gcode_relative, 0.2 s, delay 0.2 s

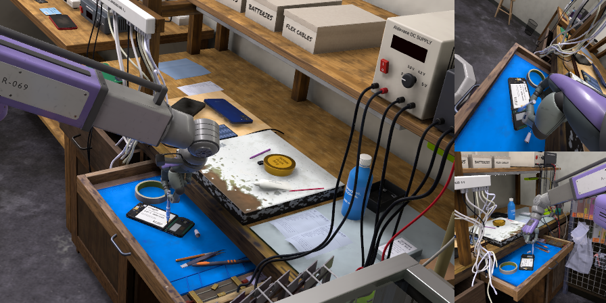R 453 338 89, 0 -13 -99, -58 81 -11, 0, tips 18 39 103, 19 55 103, 7 32 70, -8 29 64, -17 31 57. Camera 773 -900 934, -14 87 -48, 97 21 10

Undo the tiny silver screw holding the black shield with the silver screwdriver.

G91 G1 X-0.9 Y0.4 Z1.0
